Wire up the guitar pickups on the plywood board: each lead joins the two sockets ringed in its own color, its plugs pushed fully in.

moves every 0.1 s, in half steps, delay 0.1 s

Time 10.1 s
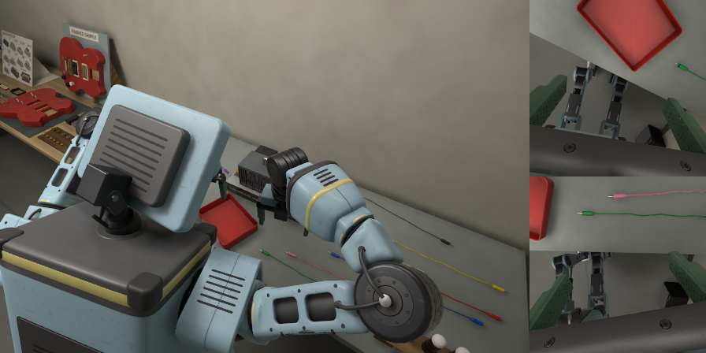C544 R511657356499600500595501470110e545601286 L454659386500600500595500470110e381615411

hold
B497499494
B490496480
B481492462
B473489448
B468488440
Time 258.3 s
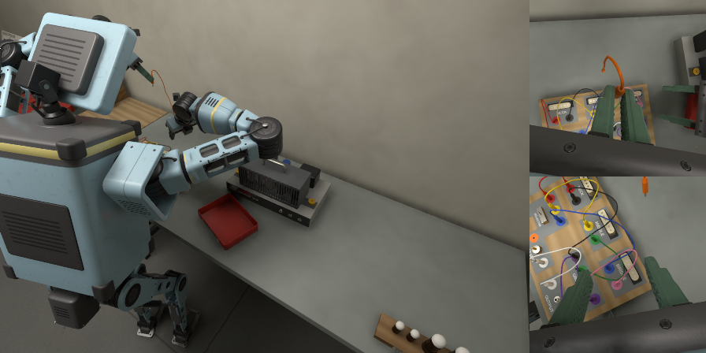C544 R411665474461582542573500568060e499623411 L387621503541588524559494419009e290592478

L493494501507506504500
hold
hold
L500500500
hold
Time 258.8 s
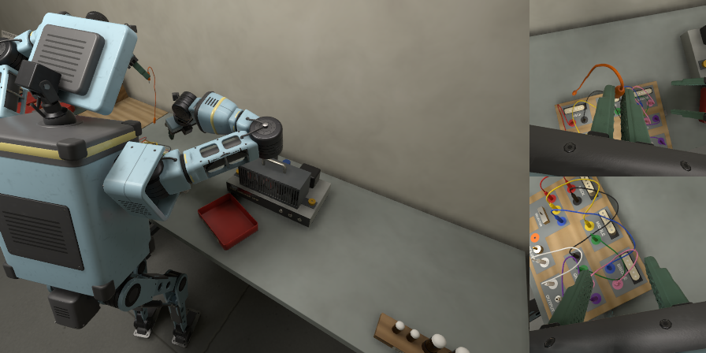C544 R411665474461582542573500568060e499623411 L385619503540588527555501416009e288590477

hold
B499501500
B491504500
B479511500
B466518500
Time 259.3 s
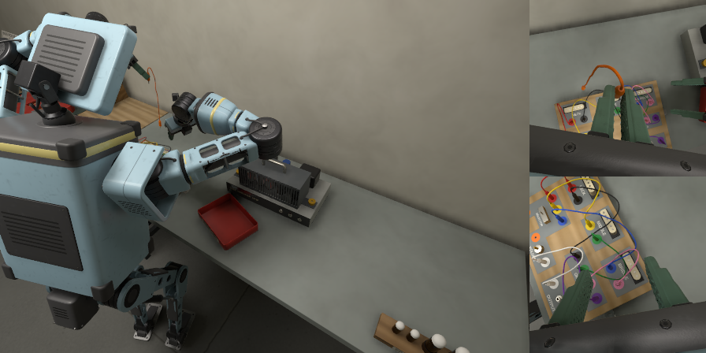C544 R410666473461582542573501568060e498623410 L384620502540588526555500416009e287590476

B456523499
B450526499
B450527499
B454525500
B462520500
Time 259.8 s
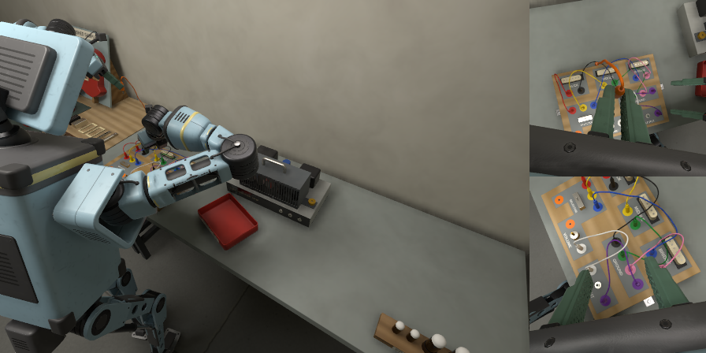C544 R392665450461582542574500568060e482623389 L366619479540588527554501416009e271590456

B473514500
R504502504 B487507499
hold
hold
hold
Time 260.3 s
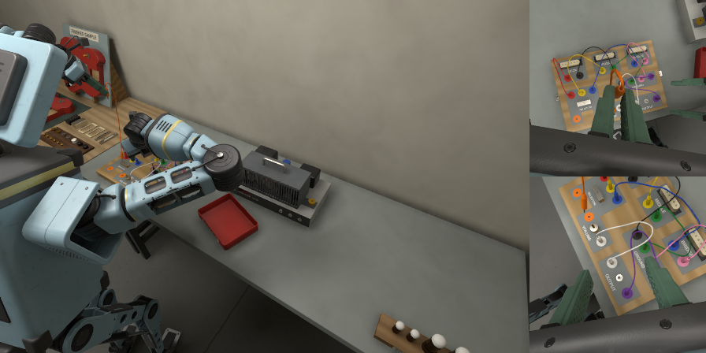C544 R385665442461582542574500568060e472623378 L359619471540588527554500416009e262590446

hold
hold
hold
hold
hold
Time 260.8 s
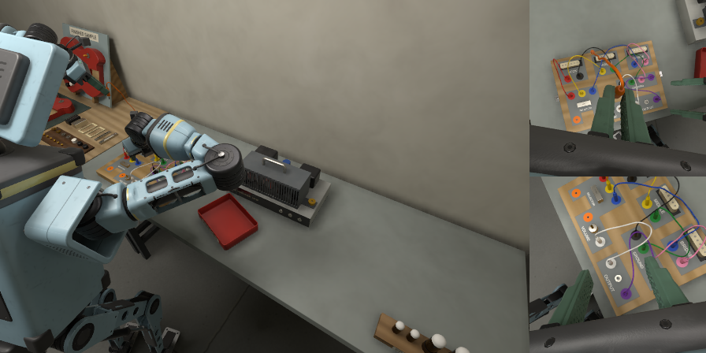C544 R385665442461582542574500568060e473623379 L359619471540588526554500416009e262590446

hold
hold
hold
hold
hold
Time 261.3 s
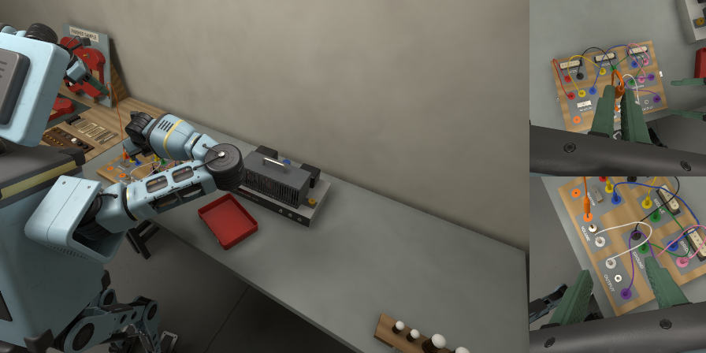C544 R385665442461582542574500568060e473623379 L359619471540588526554500416009e262590446

hold
hold
hold
hold
hold
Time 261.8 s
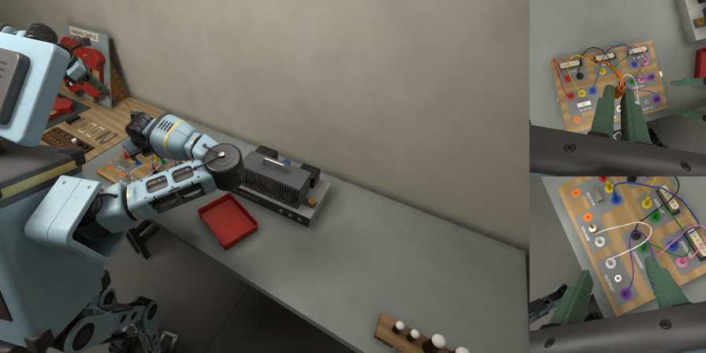C544 R385665442461582542574500568060e473623379 L359619471540588526554500416009e262590446

hold
hold
hold
hold
hold
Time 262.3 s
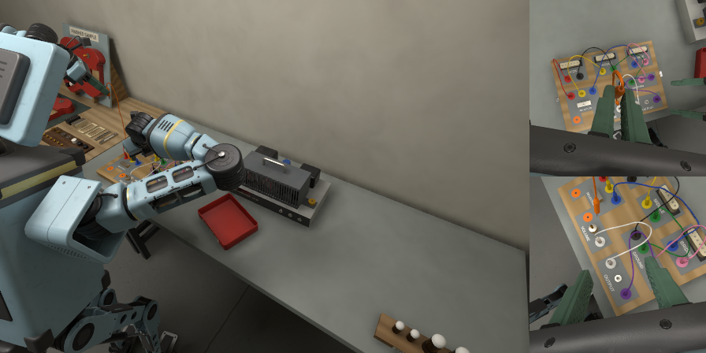C544 R385665442461582542574500568060e473623379 L359619471540588526554500416009e262590446

hold
hold
hold
hold
hold
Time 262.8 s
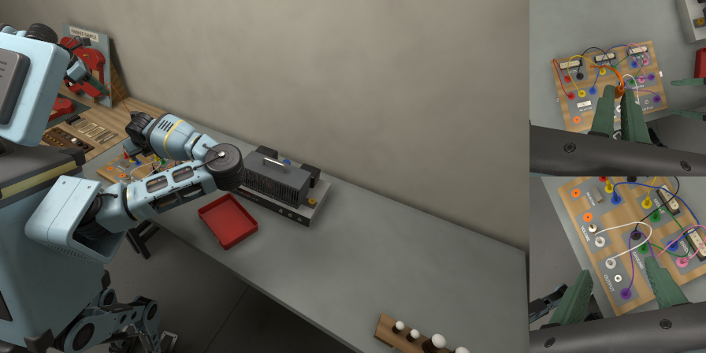C544 R385665442461582542574500568060e473623379 L359619471540588526554500416009e262590446

hold
hold
hold
hold
hold
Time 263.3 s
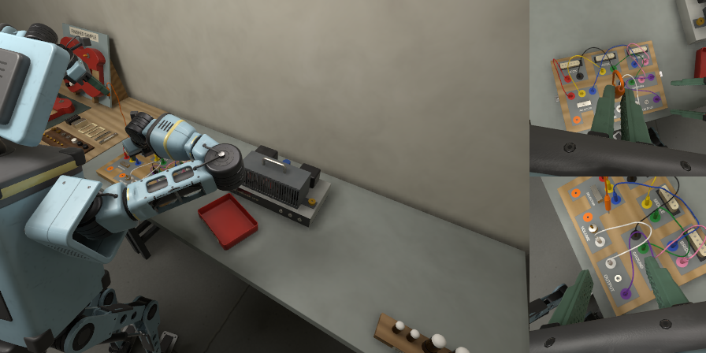C544 R385665442461582542574500568060e473623379 L359619471540588526554500416009e262590446

hold
hold
hold
hold
hold
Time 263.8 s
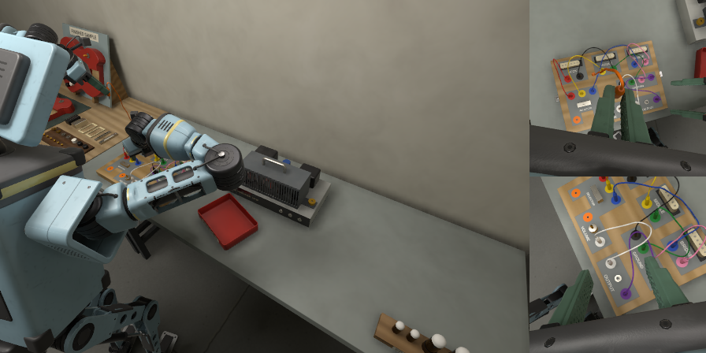C544 R385665442461582542574500568060e473623379 L359619471540588526554500416009e262590446

hold
hold
hold
hold
hold
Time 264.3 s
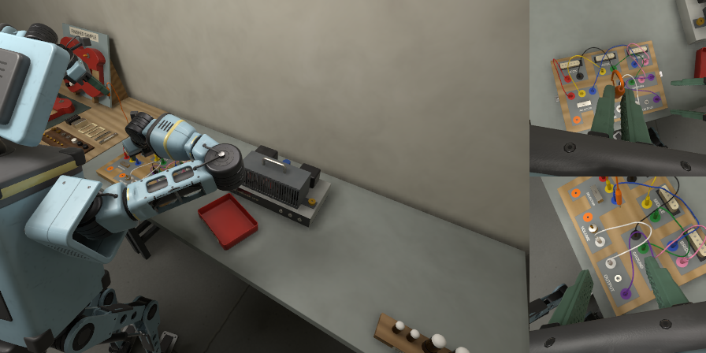C544 R385665442461582542574500568060e473623379 L359619471540588526554500416009e262590446

hold
hold
hold
hold
hold
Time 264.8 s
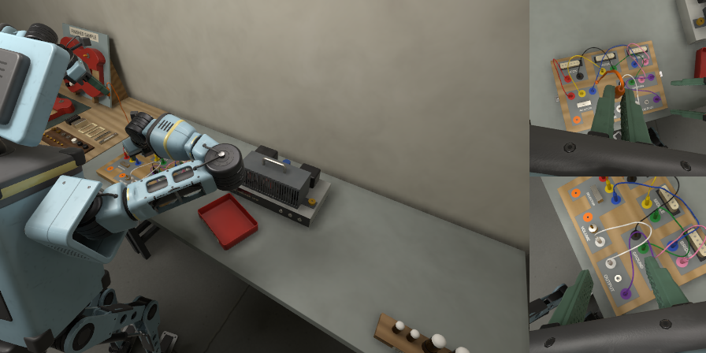C544 R385665442461582542574500568060e473623379 L359619471540588526554500416009e262590446

hold
hold
hold
hold
hold
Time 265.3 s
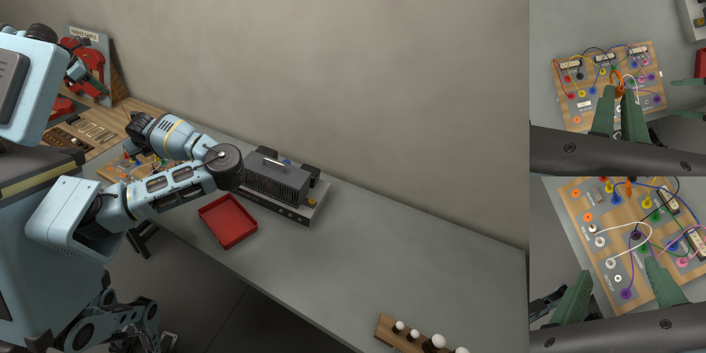C544 R385665442461582542574500568060e473623379 L359619471540588526554500416009e262590446

hold
hold
hold
hold
hold
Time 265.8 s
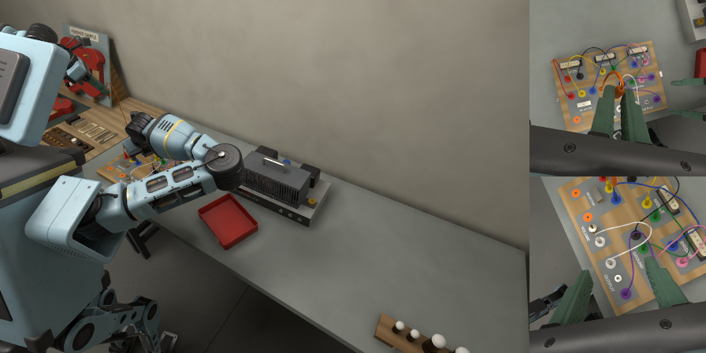C544 R385665442461582542574500568060e473623379 L359619471540588526554500416009e262590446

hold
hold
hold
hold
hold
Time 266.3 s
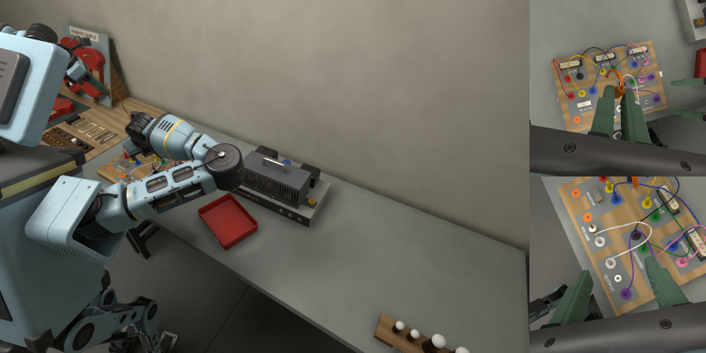C544 R385665442461582542574500568060e473623379 L359619471540588526554500416009e262590446

hold
hold
hold
hold
hold
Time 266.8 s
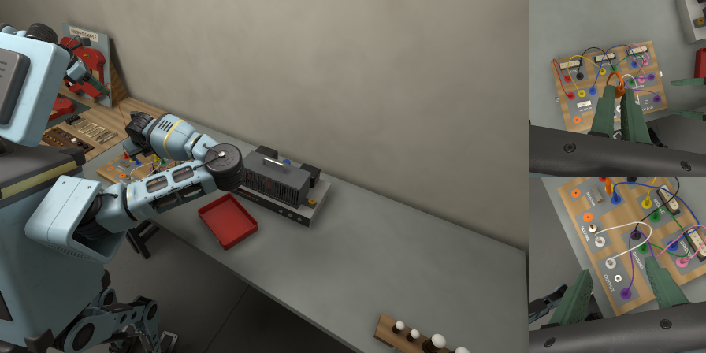C544 R385665442461582542574500568060e473623379 L359619471540588526554500416009e262590446

hold
hold
hold
hold
hold
